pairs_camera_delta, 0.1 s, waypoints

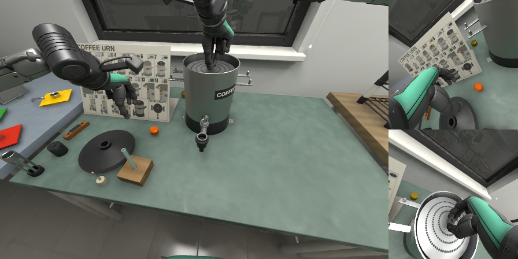R 54 -217 460, 1 66 75, 41 -69 60, 11, tips 15 33 124, 23 58 125, 6 60 125, -10 43 56, -22 42 50. L -205 -69 437, -1 67 74, 9 74 -67, 54, tips 15 -12 124, 24 -81 125, 6 -81 125, -10 -40 66, -21 -39 60. Base. Head 2 30. Camera 1169, -1 -69 -72

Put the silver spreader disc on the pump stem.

R: position x=+0 y=+0 z=+0 rotation rx=-0.1 ry=+0.0 rz=+0.0 grip=-11 thumb thumb_x=+0 thumb_y=+1 thumb_z=+0 index index_x=+0 index_y=+0 index_z=+0 middle middle_x=+0 middle_y=+0 middle_z=+0 ring ring_x=+0 ring_y=+0 ring_z=+0 little little_x=+1 little_y=+0 little_z=+0 | L: position x=-26 y=+20 z=+4 rotation rx=+0.0 ry=+3.4 rz=+3.3 grip=-1 thumb thumb_x=+0 thumb_y=+0 thumb_z=+0 index index_x=+0 index_y=+0 index_z=+0 middle middle_x=+0 middle_y=+0 middle_z=+0 ring ring_x=+0 ring_y=+0 ring_z=+0 little little_x=+0 little_y=+0 little_z=+0 | base forward=+0 left=+1 turn_left=+0.0
